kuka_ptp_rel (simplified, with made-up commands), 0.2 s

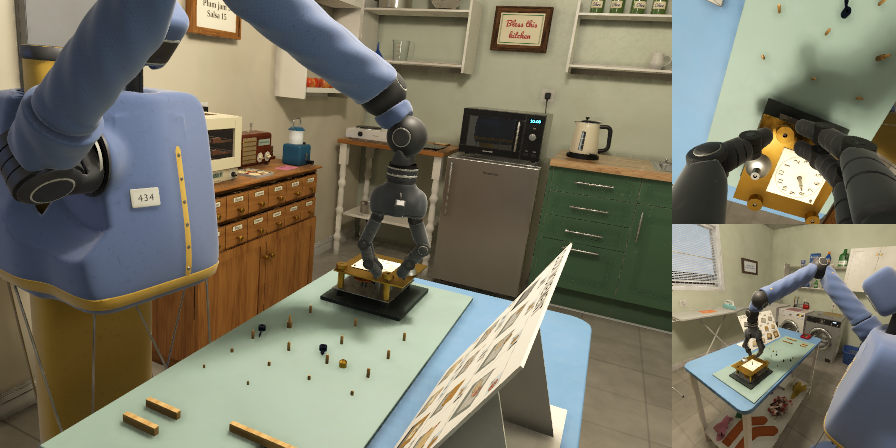R joints 134 2 -122 102 -52 38 -15, 672 144 108, -1 -1 -100, -90 -43 2, 27, tips 0 -26 176, 15 24 178, -15 24 178. Torso joints 455. Base. Camera 1141 -782 472, -53 81 -26, 82 57 8

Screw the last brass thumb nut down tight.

PTP_REL {A1 2.21, A2 -1.67, A3 -3.00, A4 0.22, A5 4.24, A6 1.25, A7 -20.71}
GRIP(28.0)
